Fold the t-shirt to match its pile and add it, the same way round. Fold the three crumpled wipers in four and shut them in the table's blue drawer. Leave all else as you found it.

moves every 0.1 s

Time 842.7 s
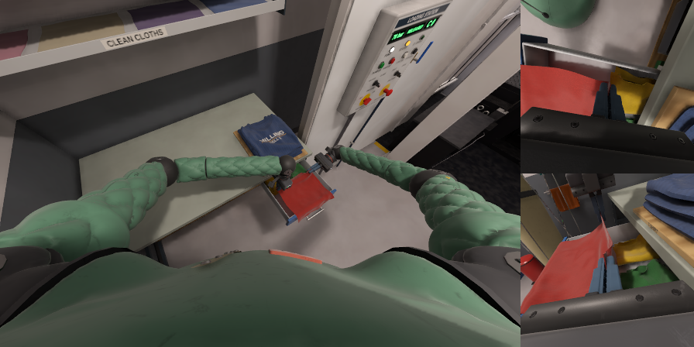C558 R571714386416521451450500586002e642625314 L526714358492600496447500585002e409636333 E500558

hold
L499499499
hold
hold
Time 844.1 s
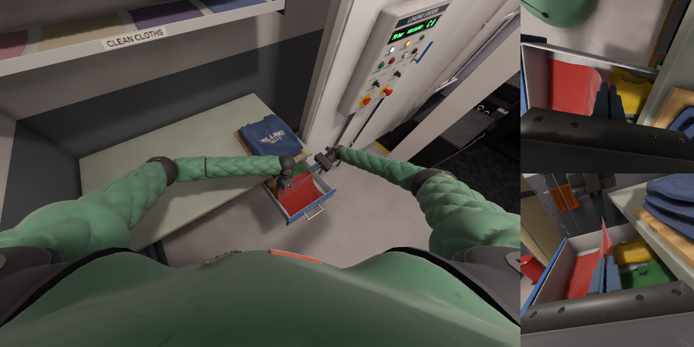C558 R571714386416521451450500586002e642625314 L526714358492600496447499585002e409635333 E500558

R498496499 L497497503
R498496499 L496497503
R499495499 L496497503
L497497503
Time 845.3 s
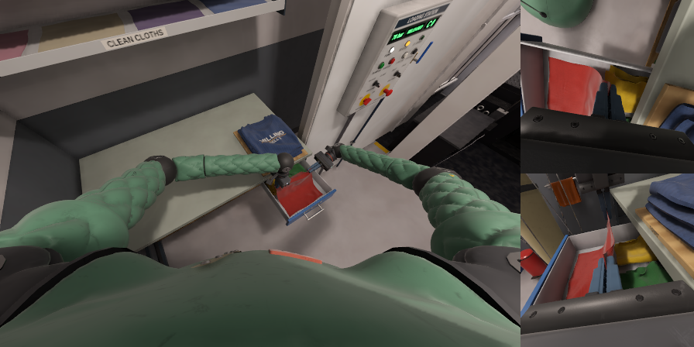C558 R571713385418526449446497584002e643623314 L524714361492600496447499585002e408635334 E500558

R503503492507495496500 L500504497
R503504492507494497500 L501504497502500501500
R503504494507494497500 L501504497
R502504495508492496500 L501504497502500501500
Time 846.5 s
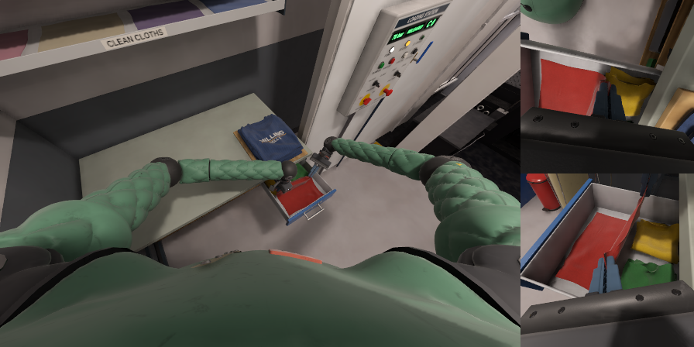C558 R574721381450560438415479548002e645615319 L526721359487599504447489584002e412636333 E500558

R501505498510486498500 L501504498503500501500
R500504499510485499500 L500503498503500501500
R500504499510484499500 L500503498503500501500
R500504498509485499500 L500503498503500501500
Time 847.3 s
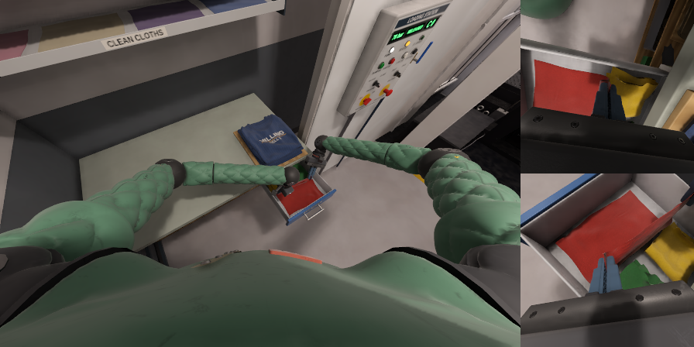C558 R574726381476577440404474505002e643611324 L527725358484598511447482583002e415638333 E500558

R501503498510485499500 L501503497503500501500
R500502498509485499500 L501502497503500501500
R500502498509486499500 L501502497
R500502498510487498500 L501503497502500501500
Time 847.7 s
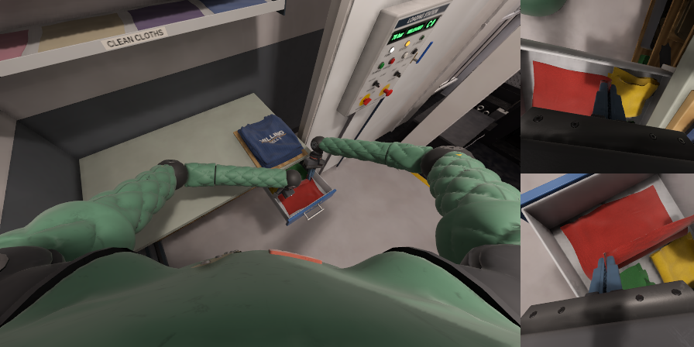C558 R575727380489585448405476481002e644609325 L528726358482597515448478582002e417639332 E500558

R501503497509488498500e499496503 L501503497502500500500
R502503496509489498500 L502503495502501500500
R502502496509490499500 L502503494
R502502495509490499500 L503503494502500501500
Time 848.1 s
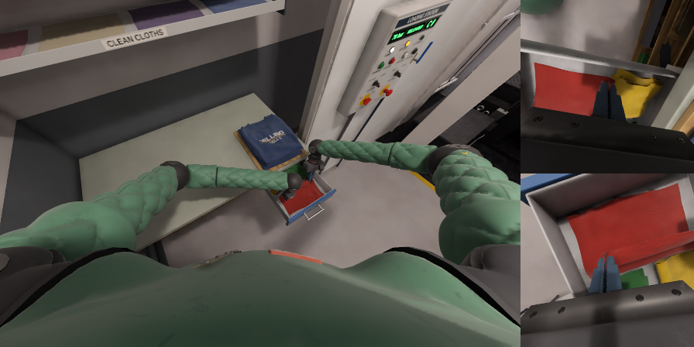C558 R576729379499592460410482461002e647607324 L529728356482597517448476582002e418640332 E500558

R503502495509489498500 L503503494
R503502494509489498500 L503502494502500500500
R503502494510489498500 L503502495e507500502
R502501495509490499500 L503501496501500500500
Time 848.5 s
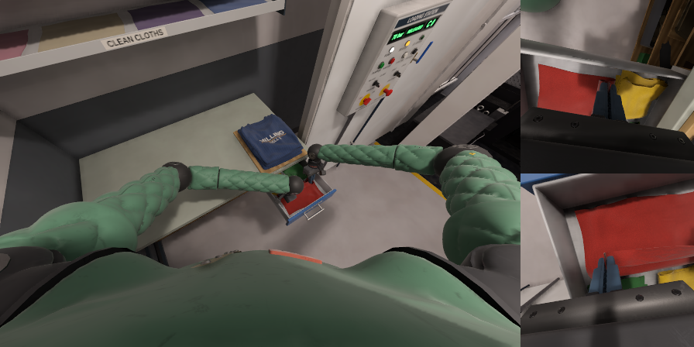C558 R577731377507596473417491445002e650605322 L530730354481596519448474581002e420641331 E500558

R502500496509490499500e502497500 L502500496
R501500496509489498500 L501501496501500500500
R500499497509490498500 L500500497
R500499498506494499500
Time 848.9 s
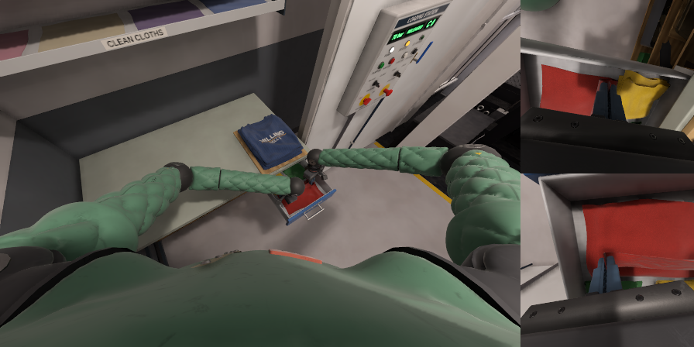C558 R578731376511598486425499434002e652603321 L531730353481596520448473581002e421641331 E500558

hold
hold
hold
R500499498 L500499498
R502499497500500500500 L501500497
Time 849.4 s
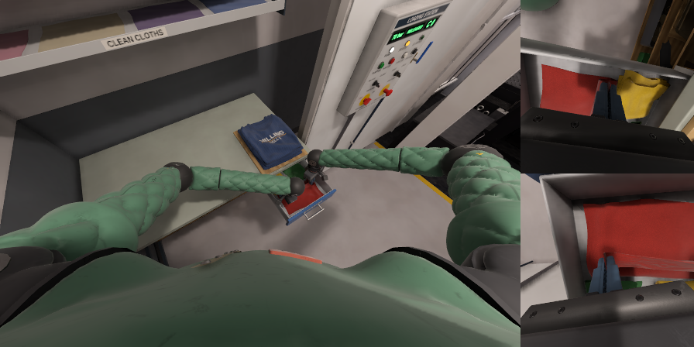C558 R578731376511599487426500433002e653603320 L531730353481596520448473581002e421641331 E500558

R504500495499501500500 L502501495
R504501493 L503501493
R505502491499501501500 L504502492501499500500
R506502491 L505503491
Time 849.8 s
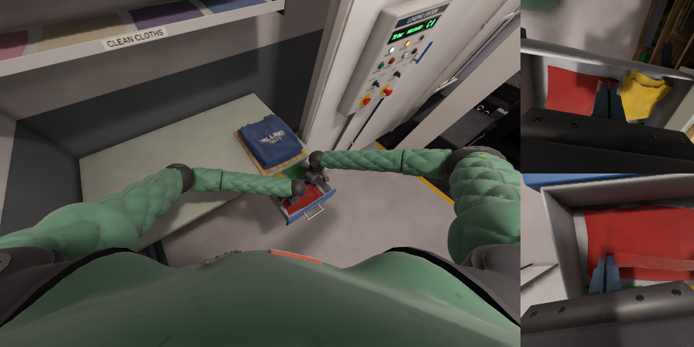C558 R580732374510598486425498434002e655603319 L533732351481596520448473581002e423643330 E500558

R507502491499501501500 L506503491
R506502491 L506503491
R506502492500502501500 L505503492499499500500
R505502492 L504503492499499499500
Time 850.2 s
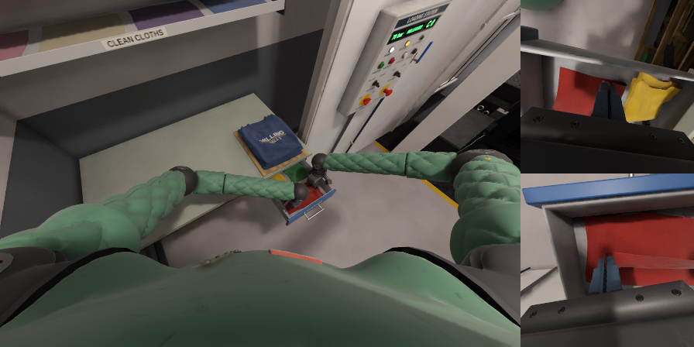C558 R583734370508598484423496436002e657603316 L536734348481596520447473581002e425645329 E500558

R505502492499501501500 L504503493499499498500
R505502491 L504503492499499498500
R505502491499501501500 L504503492498500498500
R505503491 L504503492498500498500
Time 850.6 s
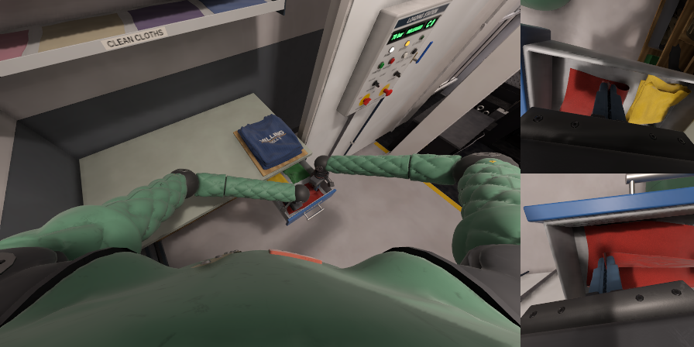C558 R585735368507598483423495437002e659603313 L538735345483597518446475580002e426647327 E500558

R504503492499502500500 L504503493498500498500
R504502492 L504503493498499498500
R504502493500501500500 L503503493498500498500
R503502494500501500500e499501501 L503503494498500498500
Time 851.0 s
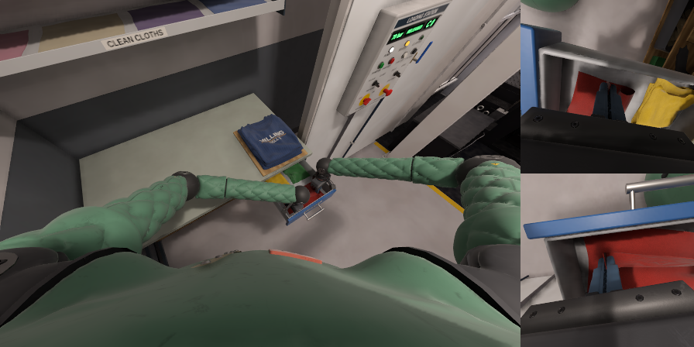C558 R587737365506598482421493438002e660604311 L539737343485598515445479581002e426648325 E500558

R503502494500501500500e499501501 L503503494498500499500
R503502495500501500500e499502500 L503502495498500499500
R503502494500501500500e499503499 L503502495498500498500
R502501495500501500500 L502502495498500498500
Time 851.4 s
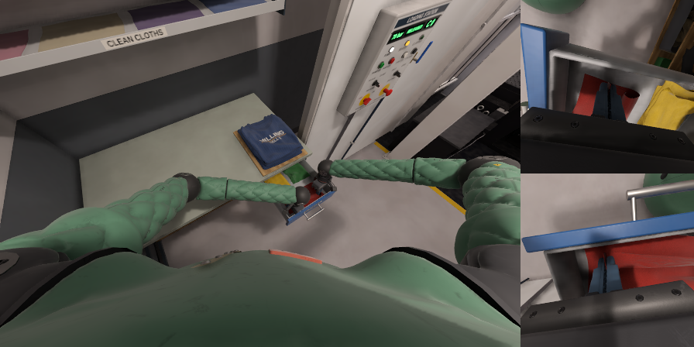C558 R588739363505598482420493440002e661603311 L541739341488599512444483582002e427649324 E500558

R502500496501501500500 L501501496498500499500
R501500497 L500500497499500499500
R500500498500501500500 L500500498499500499500
hold
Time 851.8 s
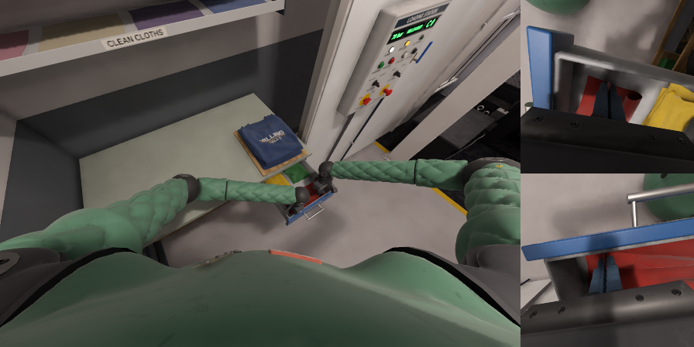C558 R589739362505598482420493441002e661603310 L542740340489599510444486582002e427650324 E500558

hold
R500498499
hold
R500498498500500499500
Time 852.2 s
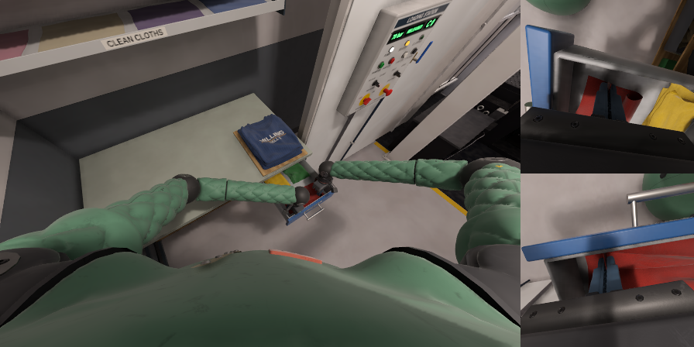C558 R589739362504598482419493441002e661603310 L542740340489599509444486582002e427650324 E500558

R500498498501499498500 L500498498500499500500
R501499497 L501498498
R502499496501499498500 L502499498499498499500
R503499496502499498500 L502499498499498499500
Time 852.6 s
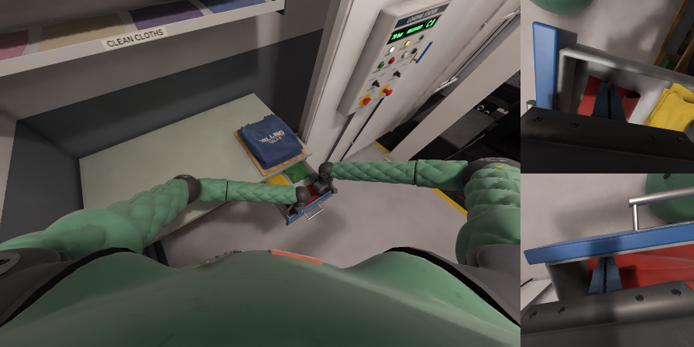C558 R590739361507598483420496440002e662603310 L543740339490599508442488581002e427650323 E500558

R503498496502498498500 L502499497499498499500
R504499496501499498500 L502498497
R503499496501499498500 L502498497499498499500
R502499497501499498500 L502498498e505498502
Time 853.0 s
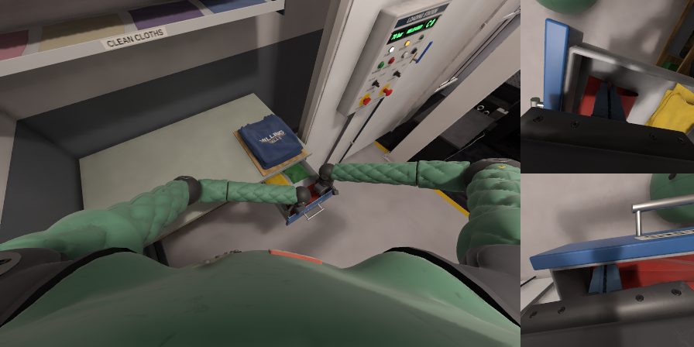C558 R591739360509598485421498439002e662603309 L544740338491599507440489579002e428651322 E500558

R501498497501499498500
hold
hold
R500499499
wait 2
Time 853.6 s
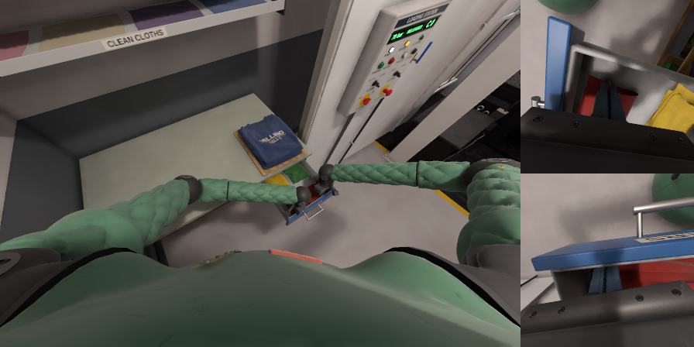C558 R592740359511598486421500438002e662603309 L544740338491599507440489579002e428651323 E500558

R498497500499501500500 L498497500
R497495501498503500500 L497495501
R496491503497504500500 L496492502500501501500
R494489505496504501500 L494490504501501502500
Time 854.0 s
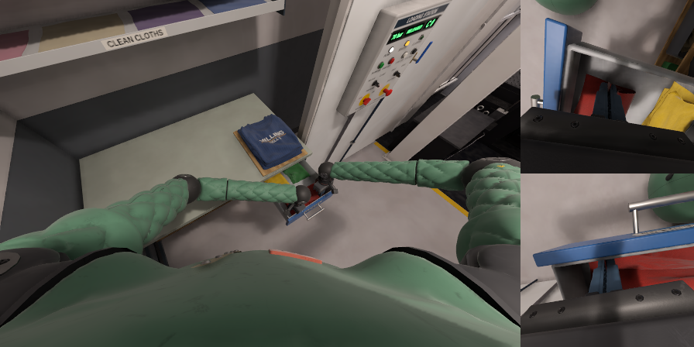C558 R591738360510598482419497442002e662603309 L543738339490599507441489580002e427650324 E500558

R493487506496504501500 L493487505
R493486507497504500500 L493486505501501501500
R493485506497504500500 L494486505
R493486506496505501500 L494487505500501502500
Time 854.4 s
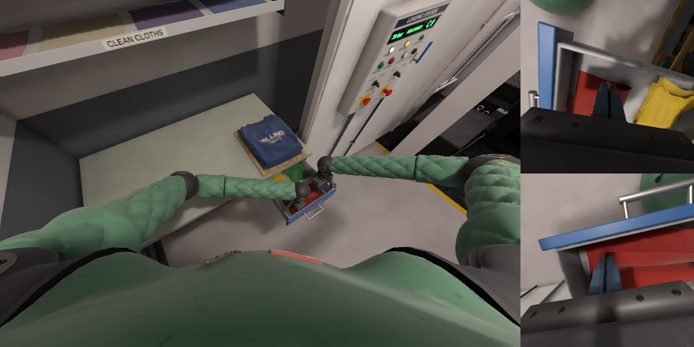C558 R588733363508597477416494446002e661602311 L541733341489599508442487580002e425648326 E500558

R494487504493508501500 L494487504500501501500
R494487504490511502500e491501511 L495487503
R494488504489513502500 L494488502499501500500
R494488505489513502500 L495488502
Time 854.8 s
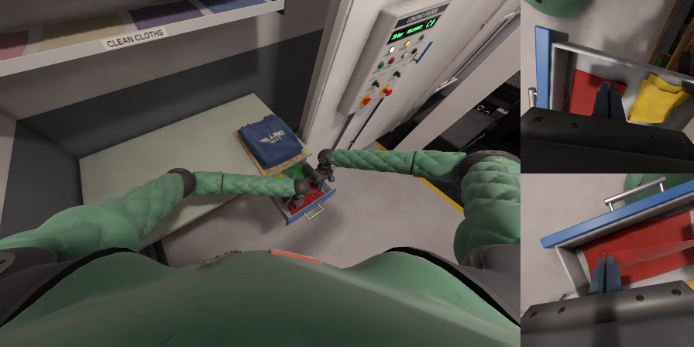C558 R586728365500593463408485463002e659601314 L539728343488599507443487581002e423646328 E500558

R494487504488513502500 L495487502499501500500
R494486504488513503500 L495487501499501500500
R495486503489513503500 L495487501499501500500
R495487502489513502500 L495487501499501500500e498493507
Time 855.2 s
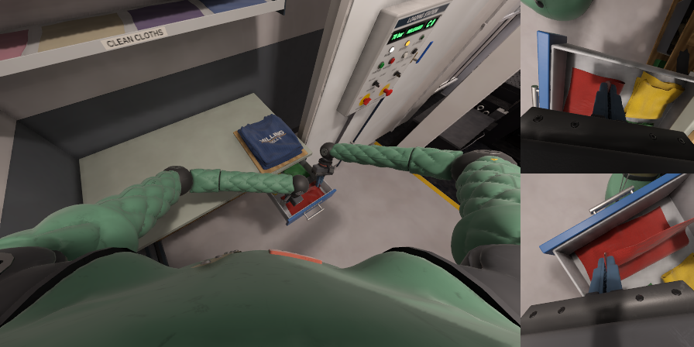C558 R584723367488585449404477483002e658602315 L537723344488599506444488582002e421644329 E500558

R496487501488513502500 L496487500499501500500e498493507
R496487501488513502500 L496487499498501500500e499494505
R497487501489514502500 L497487498
R497486500488514502500 L498486498498501499500
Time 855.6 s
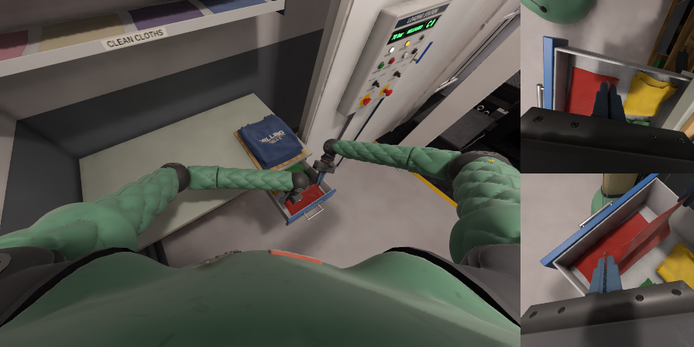C558 R583718368475575439404474507002e656604315 L536718344488599504445490583002e419641331 E500558

R498486499488514502500 L499486498498501499500
R497486500488514503500 L499486498
R498486499488514503500 L498486497498500499500
R498486499488514503500e496504502 L498486496498500499500
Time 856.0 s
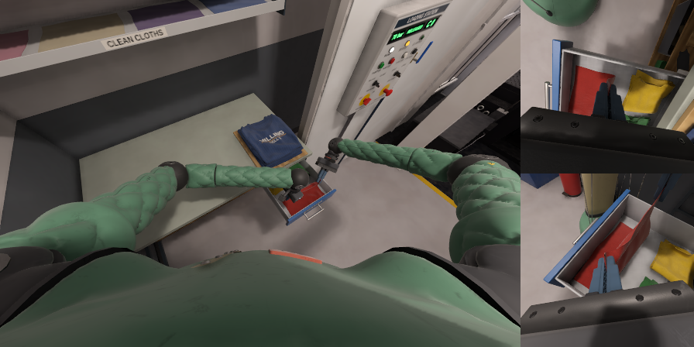C558 R582713368460563433409473530002e657606314 L536713343490599501446493584002e417640331 E500558

R498486499488514502500e496505502 L498486497498500499500
R498485500488514502500 L499486497498501500500
R498487499488513502500 L499487497498501500500
R499486499488513503500 L500487496498500499500
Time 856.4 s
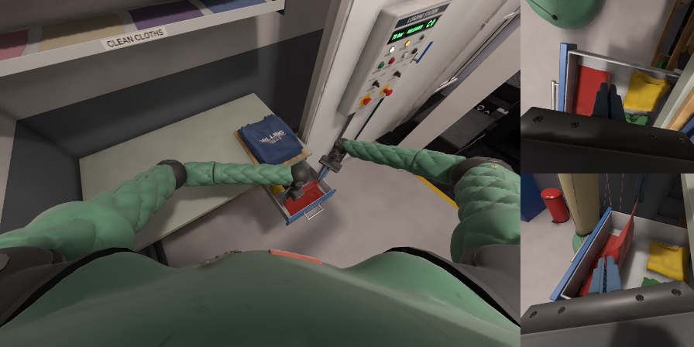C558 R581708368446551433416477550002e658606312 L536708342490600499447495584002e416639332 E500558

R499486498489513502500 L500487496
R500486497490512502500 L500487495499500499500
R500485497491511502500 L501486495
R500485496491511502500 L501486495499500500500
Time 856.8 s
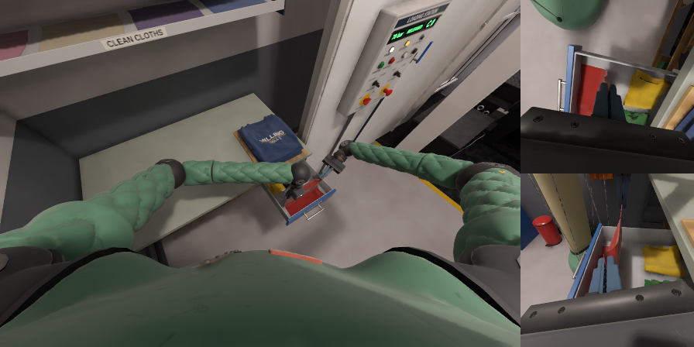C558 R582702367432538437428485568002e661607308 L536702341491600498446497584002e415638333 E500558

R501485495491511502500 L502486494498500500500
R501486495491511502500 L502486494
R501487496491510502500 L501488494499500499500
R501489496490510502500e502501495 L501490495e503496504
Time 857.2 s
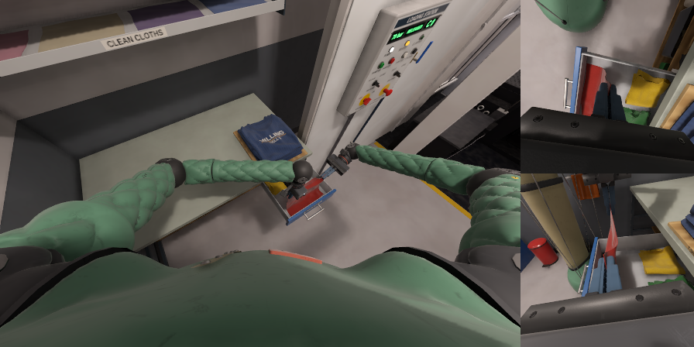C558 R582697366422528444440493579002e665606302 L537698339492600496446499584002e416638334 E500558

R500491496490511502500e502502495 L500493496
R500494497492510502500 L500494497
R500497498495507501500
hold
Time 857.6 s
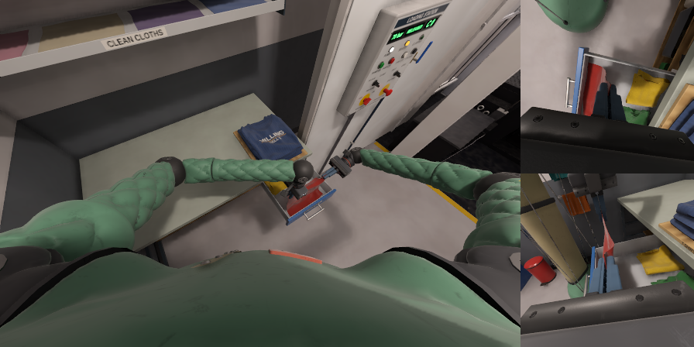C558 R583695365416521451449500586002e667606299 L537696338492600496446499584002e416637335 E500558

hold
hold
R499498499
hold
L500498499
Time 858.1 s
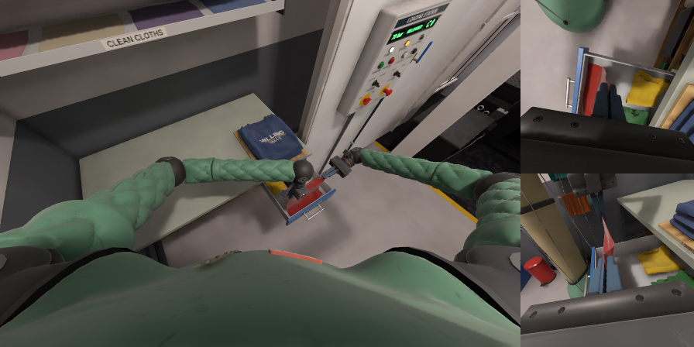C558 R583695365415521451450500586002e667606299 L537696338492600496446500584002e416637334 E500558

R499499499 L499499500
R498500501 L498500501
R496502503 L496502503
R495503505 L495504505
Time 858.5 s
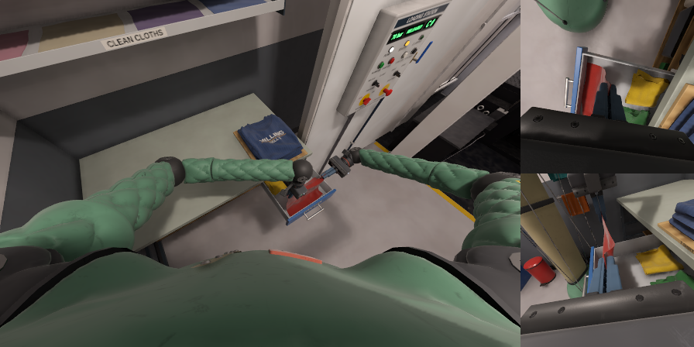C558 R582696367415521451450500586002e666607300 L537697339492600496446499584002e415637335 E500558

R494505506 L494506508
R493507508e484519508 L493507510
R493508509e482522507 L492507511
R494508509 L492507510500500499500
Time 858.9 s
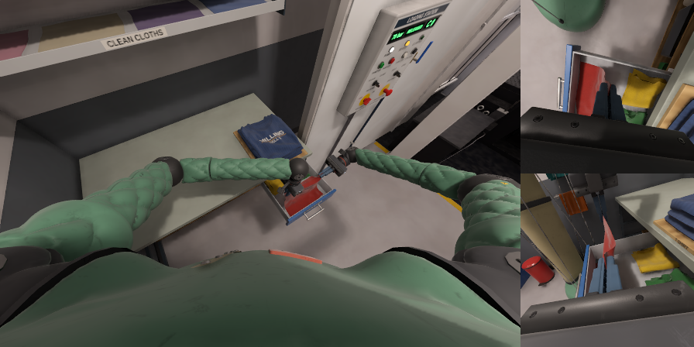C558 R580700370415521451450500586002e663612301 L534700344492600495446500584002e413636334 E500558

R493507509 L492507510
R492507509 L491508510
R493506509 L492507511
R493506508 L492506510
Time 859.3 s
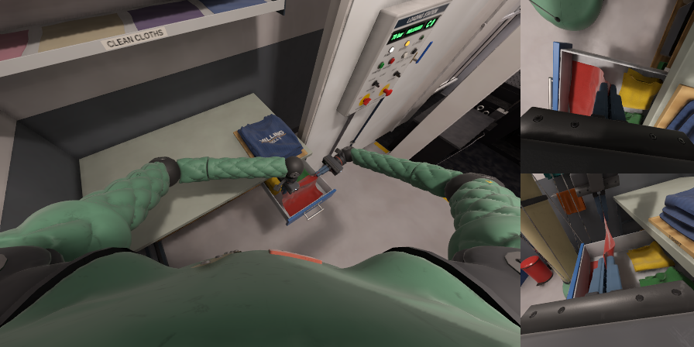C558 R577704374415521451450500586002e658615304 L531704348493600495446500584002e411636334 E500558

R494506508 L493506510
R492507509 L492507511
R492507510 L491507512
R492507510 L490507513
